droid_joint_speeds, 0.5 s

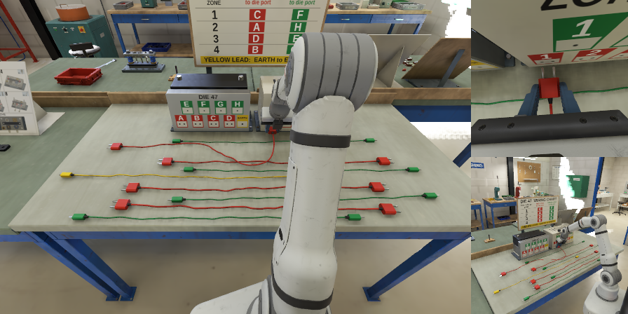R joints 23 23 102 5 30 -9, 627 -226 53, 41 -12 -90, -29 -96 0, 33. Torso joints 353. Base. Camera 3 125 550, 70 -22 -68, -30 -95 0

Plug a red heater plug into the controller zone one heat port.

[0.00, 0.06, -0.10, -0.01, 0.04, 0.01, 1.00, 0.000, 0.000, 0.000, 0.000]
